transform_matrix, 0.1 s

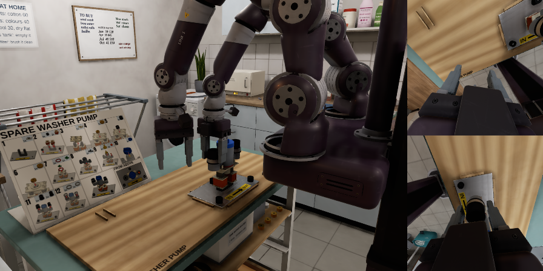R 363 58 152, 0 0 -100, 100 0 0, 54. L 352 241 194, 0 0 -100, -61 -79 0, 63. Base. Camera -159 744 482, 61 -74 -29, -77 -63 -1
right matrix: -0.003 1.000 -0.003 0.363 1.000 0.003 0.000 0.058 0.000 -0.003 -1.000 0.152; gripper: 0.054
left matrix: 0.794 -0.608 -0.002 0.352 -0.608 -0.794 -0.001 0.241 -0.001 0.002 -1.000 0.194; gripper: 0.063
base: 0.000 0.000 0.000

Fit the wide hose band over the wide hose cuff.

right matrix: -0.003 1.000 -0.003 0.364 1.000 0.003 0.001 0.058 0.001 -0.003 -1.000 0.154
